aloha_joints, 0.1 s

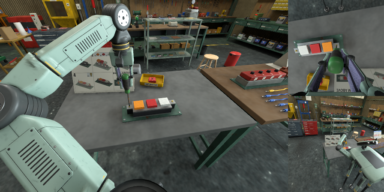R joints -56 111 65 96 64 110 136, 676 22 214, 0 -2 -100, 9 100 -2, 28. Torso joints 617. Base. Head -7 40. Camera 240 -10 496, 76 -9 -64, -11 -99 0
[-0.980, 1.934, 1.132, 1.674, 1.114, 1.921, 2.369, 0.24, 0.617, 0.000, 0.000, 0.000, -0.115, 0.700]

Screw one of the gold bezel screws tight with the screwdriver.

[-0.980, 1.943, 1.135, 1.668, 1.108, 1.919, 2.357, 0.22, 0.617, 0.000, 0.000, 0.000, -0.114, 0.700]
